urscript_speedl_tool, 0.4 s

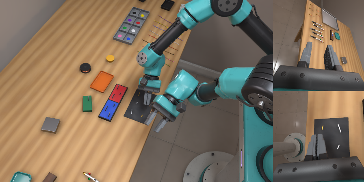R 114 1024 680, -11 69 -71, -98 6 21, 2. L 113 858 469, -57 37 -73, -81 -40 43, 32. Camera 1079, 5 81 58, 100 -6 0

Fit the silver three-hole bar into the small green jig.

speedl(in_tool([0.049, 0.026, -0.074, 0.43, 0.11, 0.39]), a=5) # right
rq_move(244) # right
speedl(in_tool([-0.083, 0.020, -0.085, -0.56, 0.08, 0.42]), a=5) # left
rq_move(168) # left
